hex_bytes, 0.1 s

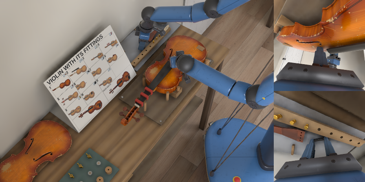R -4 1515 1346, -17 98 1, -8 0 -100, 33. L 164 1421 1172, -11 70 71, -99 0 -15, 0. Base. Camera 2378, -2 82 57, 100 2 0

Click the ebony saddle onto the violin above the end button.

800800800800800800FE4800800800800800800FFF800800800
